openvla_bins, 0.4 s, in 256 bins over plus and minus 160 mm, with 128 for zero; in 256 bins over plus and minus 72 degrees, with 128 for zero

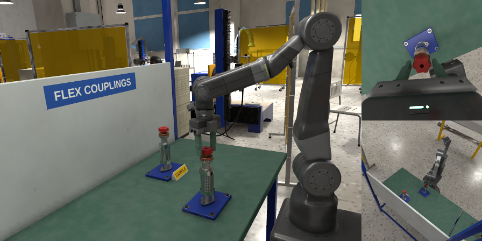R 91 105 985, 5 97 25, 79 -20 58, 56. Base. Camera 580, -5 -97 -26

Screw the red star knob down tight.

129 129 128 125 79 116 36 128 128 128
